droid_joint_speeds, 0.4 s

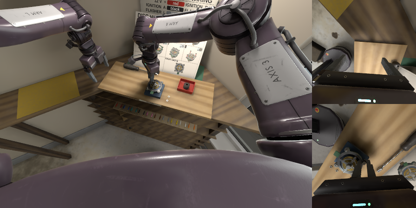R joints 105 -3 -130 60 -60 32 -135, 591 -19 79, 0 0 -100, 93 36 0, 15. L joints 108 23 -129 61 -69 29 14, 625 248 114, 0 0 -100, 92 -40 0, 110. Torso joints 756. Base. Camera 125 -5 590, 50 -5 -86, -9 -100 0

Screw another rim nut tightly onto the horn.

[0.05, -0.01, -0.08, 0.05, 0.09, 0.05, -0.30, 1.00, 0.00, 0.00, 0.00, 0.00, 0.00, 0.00, 0.00, 0.00, 0.000, 0.000, 0.000, 0.000]
